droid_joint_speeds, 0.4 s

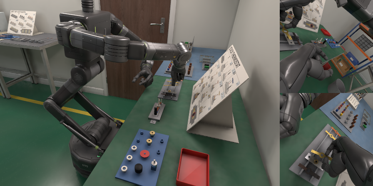R joints 93 24 -99 66 117 -67 -60, 549 -84 43, -1 -17 -99, -10 98 -17, 0, tips 17 35 106, 19 55 108, 6 44 68, -10 41 61, -21 40 55. L joints 53 27 -80 105 74 -10 60, 368 -152 70, -42 -88 -21, -90 43 0, 19, tips 15 -23 125, 15 -71 125, 6 -44 74, -10 -40 66, -21 -39 60. Torso joints 252. Base. Camera 628 -962 491, -25 83 -50, 95 30 1

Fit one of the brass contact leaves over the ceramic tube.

[0.18, 0.49, -0.13, 0.55, -0.13, 0.41, 0.92, 0.99, 0.000, 0.000, 0.000, 0.000, 0.000, 0.000, 0.000, 0.000, 0.000, 0.000, 0.000, 0.000, 0.000, 0.000, 0.000, 0.01, 0.00, -0.02, -0.01, 0.03, 0.02, -0.02, 0.79, 0.000, 0.000, 0.000, 0.000, 0.000, 0.000, 0.000, 0.000, 0.000, 0.000, 0.000, 0.000, 0.000, 0.000, 0.000, 0.002, 0.000, 0.000, 0.000]
